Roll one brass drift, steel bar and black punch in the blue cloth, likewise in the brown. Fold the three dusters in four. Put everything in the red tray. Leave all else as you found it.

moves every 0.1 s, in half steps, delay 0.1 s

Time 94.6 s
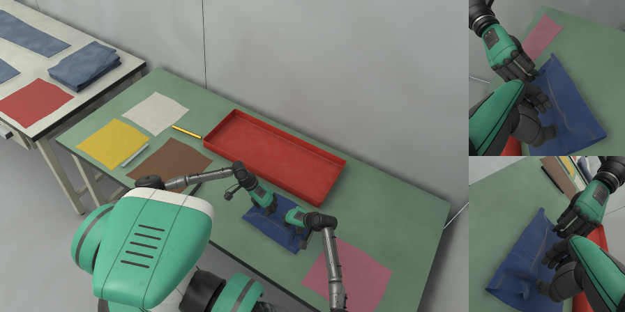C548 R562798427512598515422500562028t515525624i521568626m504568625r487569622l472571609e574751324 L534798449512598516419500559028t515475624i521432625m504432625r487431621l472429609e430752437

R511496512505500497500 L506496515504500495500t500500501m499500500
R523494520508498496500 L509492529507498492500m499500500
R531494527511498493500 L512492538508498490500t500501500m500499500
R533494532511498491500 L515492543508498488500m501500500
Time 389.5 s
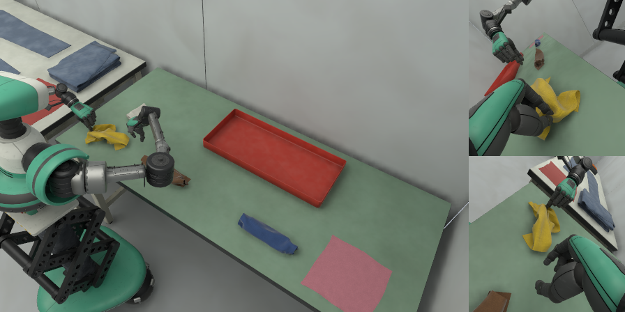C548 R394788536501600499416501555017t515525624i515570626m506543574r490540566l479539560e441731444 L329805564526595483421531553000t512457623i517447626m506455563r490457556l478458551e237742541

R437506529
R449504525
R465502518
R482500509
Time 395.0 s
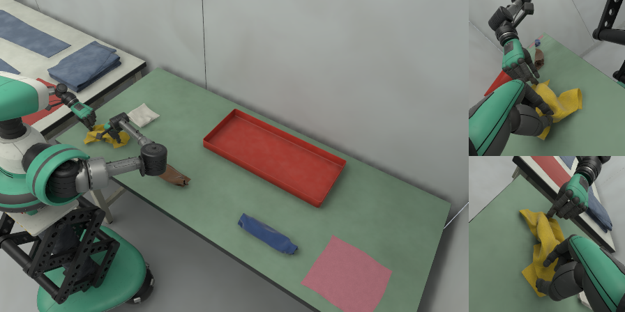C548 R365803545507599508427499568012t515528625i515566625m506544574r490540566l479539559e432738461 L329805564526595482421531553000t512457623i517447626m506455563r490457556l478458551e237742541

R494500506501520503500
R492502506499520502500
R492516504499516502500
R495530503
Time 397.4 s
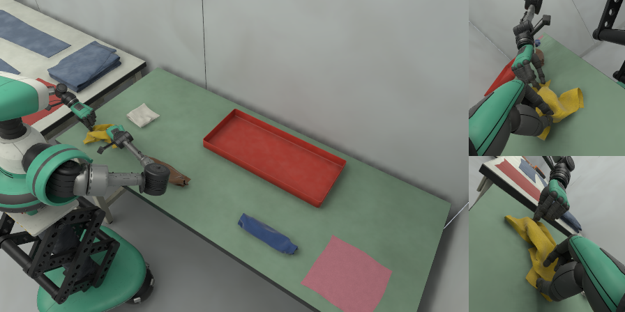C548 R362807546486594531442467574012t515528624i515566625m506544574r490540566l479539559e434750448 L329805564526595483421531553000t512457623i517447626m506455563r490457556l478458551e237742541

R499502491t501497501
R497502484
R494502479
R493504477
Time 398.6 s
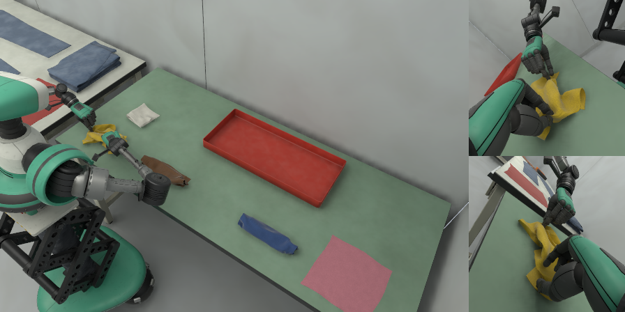C548 R359807535486594532442466574012t514528624i515566625m506544574r490540566l479539559e435753440 L329805564526595483421531553000t512457623i517447626m506455563r490457556l478458551e237742541

R498504487e501498492
Re501500496
R499504496t502496501
hold
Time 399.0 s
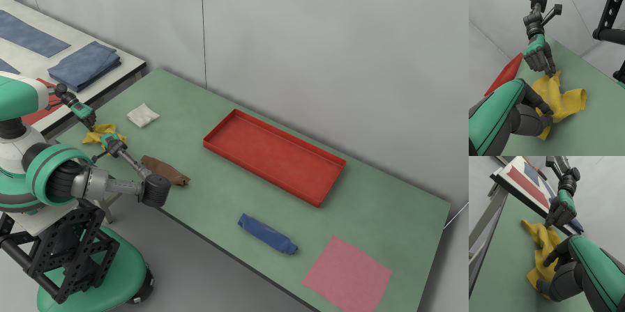C548 R359807533486594532442466574012t514528624i515566625m506544574r490540566l479539559e435753438 L329805564526595482421531553000t512457623i517447626m506455563r490457556l478458551e237742541

Rt502495501
hold
L497498501
L495496503
L492494506
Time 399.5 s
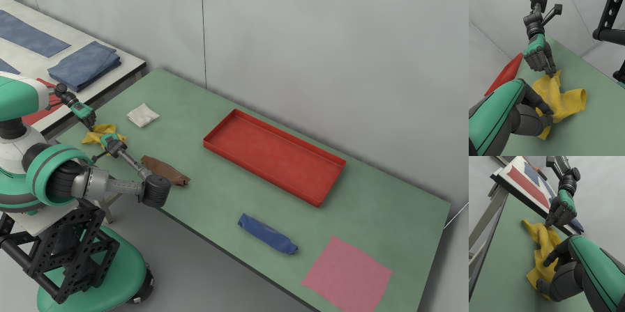C548 R359807533486594532442466574012t515528624i515566625m506544574r490540566l479539559e435753438 L329805564526595483421531553000t512457623i517447626m506455563r490457556l478458551e237742541

Rt502495502 L489490509
L486488510
L484488509
L484490509
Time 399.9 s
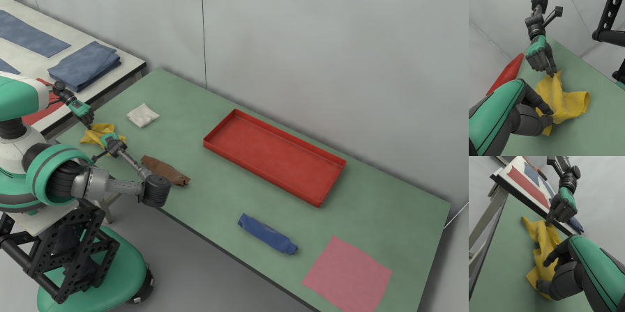C548 R359807533486594532442466574012t515528625i515566625m506544574r490540566l479539559e435753438 L327803566526595483421531553000t512457623i517447626m506455563r490457556l478458551e236741541

Rt503495501 L484488511
Rt503495500 L484488511
L484488511
L484490509
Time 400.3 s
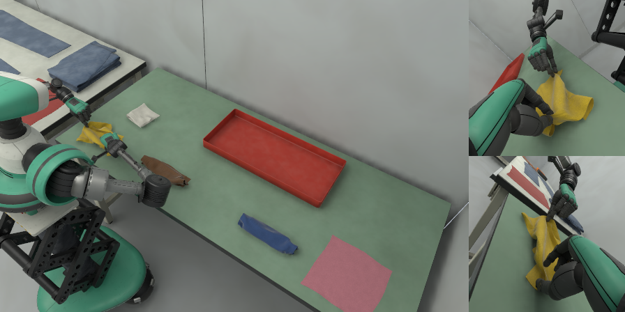C548 R359807533486594532442466574012t516528625i515566625m506544574r490540566l479539559e435753438 L323800568526595483421531553000t512457623i517447626m506455563r490457556l478458551e234739540

L484488509
Rt501495501 L487490508
L489492507
L494496504499502502500
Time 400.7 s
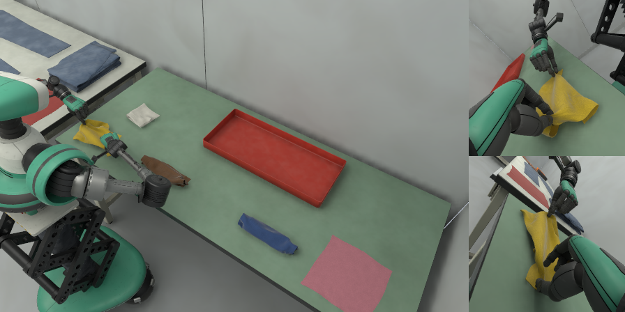C548 R359807533486594532442466574013t516527624i515566625m506544574r490540566l479539559e435753438 L320798570526595483421531553000t512457623i517447626m506455563r490457556l478458551e233737540

hold
Rt500495501
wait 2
R502506501497500497500 L502500501
R502506501494502494500t500495501 L503502497
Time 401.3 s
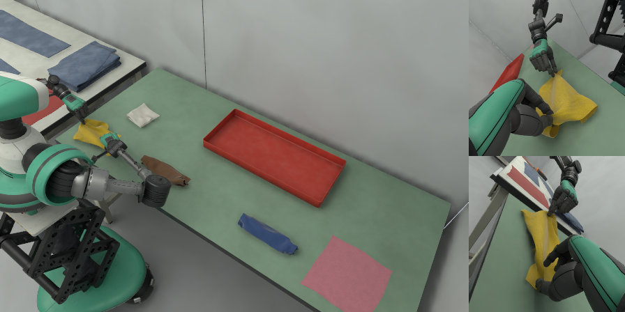C548 R358807533486594532442466574013t516527624i515567625m506544574r490540566l479539559e435753438 L320798570525595482422531554000t512457623i517447626m506455563r490457556l478458551e233737540

R499506502488502492500 L506504496
R499508502485502489500 L508508494
R499508504483502488500t499494501 L511508493
R499508504481502487500 L509508492
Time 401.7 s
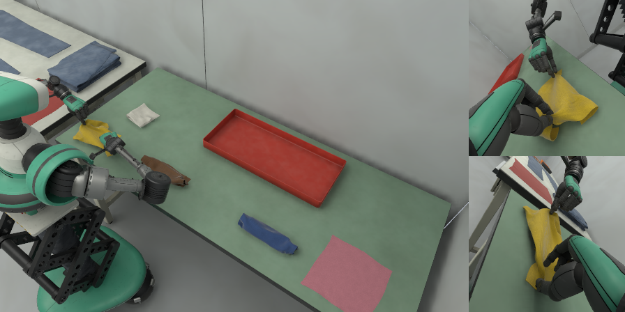C548 R358807533491596525441474576012t516528624i515567625m506544574r490540566l479539559e435752442 L321799569525595482422531554000t512457623i517447626m506455563r490457556l478458551e234737540

R497508501481502487500 L509506492
R497510501482502485500t499494501 L509508492
R499510502484502486500 L509508492
R499508502485502489500 L506506494
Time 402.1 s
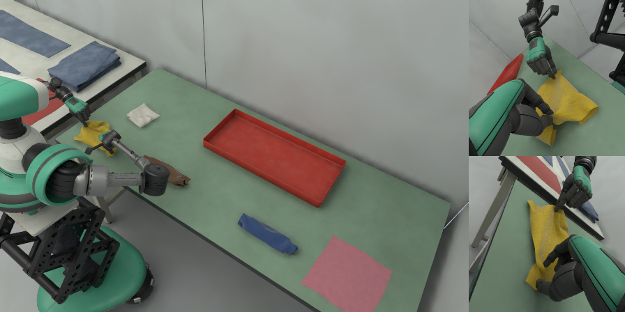C548 R358808533500599514440489579013t515527624i515567625m506544574r490540566l479539559e433750449 L323800568525595482422531554000t512457623i517447626m506455563r490457556l478458551e234739540

L505504497
Rt500496501
R503506499498500499500
hold
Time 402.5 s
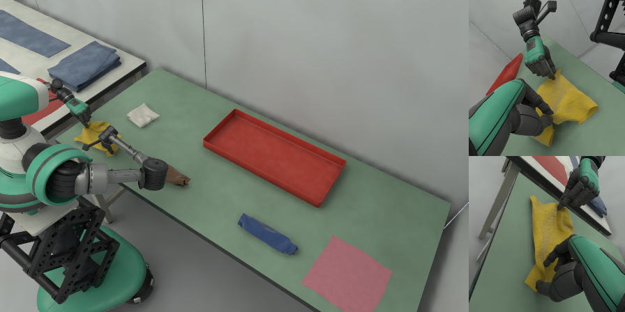C548 R358809534505600507441498580015t514525625i515567625m506544574r490540566l479539559e432749453 L324802567525595482422531554000t512457623i517447626m506455563r490457556l478458551e235739540

Rt501498500
Rt501499500i500499500
Rt501506500i500495500
hold
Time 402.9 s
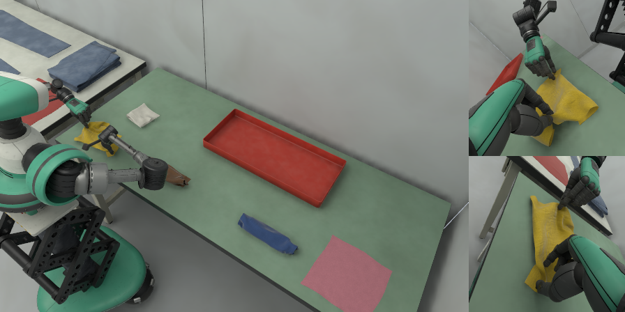C548 R358809534506600506441498580014t514526625i515566625m506544574r490540566l479539559e432749454 L324801567525595482422531554000t512457623i517447626m506455563r490457556l478458551e235739540

Rt501506500i500495500
Rt501506500i501494500
Rt501506500i501494500
Rt501506500i501494500
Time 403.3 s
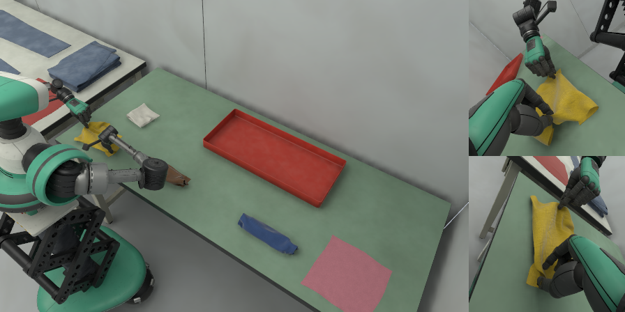C548 R358809534506600506441498580004t514533625i516559626m506544574r490540566l479539559e432749453 L324801567525595482422531554000t512457623i517447626m506455563r490457556l478458551e235739540

Rt501506500i501494500
Rt501506499i501494499
Rt501506500i501493499
Rt500506500i500493498
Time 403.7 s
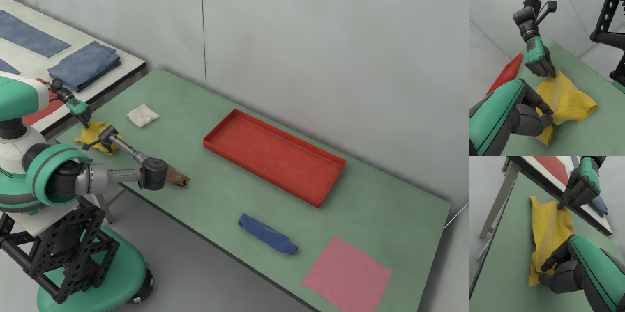C548 R358809534506600506441498580000t515539625i517554626m506544574r490540566l479539559e432749453 L324801567525595482422531554000t512457623i517447626m506455563r490457556l478458551e235739540

Rt500501499
Rt502511496i502488496
Rt504526489i505474488m500500497r500500498l500500498
Rt506539480i508463478r500500497l501500497
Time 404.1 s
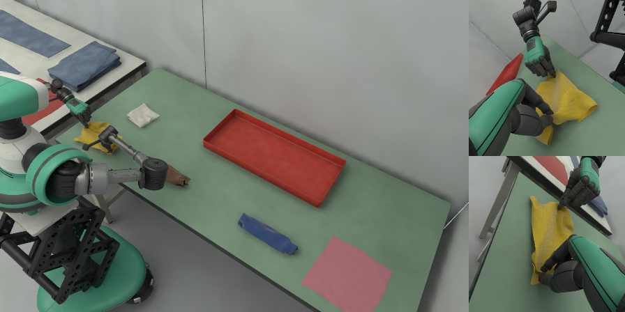C548 R358809534506600507441498580000t514539625i517553626m506544574r490540566l478539559e432749453 L324801567525595482422531554000t512457623i517447626m506455563r490457556l478458551e235739540

Rt506541477i508461475m500500497r500500497
Rm500500497r500500497l501501497
Rm500500497r500500497
Rm500500497r500500497l500500498
